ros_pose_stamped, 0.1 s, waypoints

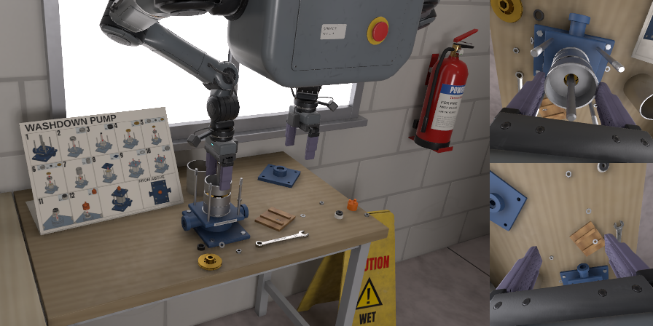R 362 -273 986, 0 -1 -100, -100 0 0, 94. L 352 -2 935, 0 0 -100, 100 0 0, 75. Base. Camera -747 577 1570, 78 -47 -42, -48 -87 9
right_pose: {position: {x: 0.3619, y: -0.2726, z: 0.9857}, orientation: {x: 0.708, y: -0.706, z: 0.002, w: 0.003}}
right_gripper: {position: 0.0940}
left_pose: {position: {x: 0.3524, y: -0.0016, z: 0.9351}, orientation: {x: 0.708, y: 0.707, z: 0.001, w: 0.001}}
left_gripper: {position: 0.0750}
base: {forward: 0.0000, left: 0.0000, turn_left: 0.000}

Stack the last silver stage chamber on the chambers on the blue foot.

right_pose: {position: {x: 0.3624, y: -0.2726, z: 0.9862}, orientation: {x: 0.708, y: -0.706, z: 0.002, w: -0.001}}
left_pose: {position: {x: 0.3526, y: -0.0013, z: 0.9282}, orientation: {x: 0.709, y: 0.705, z: 0.000, w: 0.000}}
left_gripper: {position: 0.0711}
base: {forward: -0.0003, left: 0.0003, turn_left: 0.000}
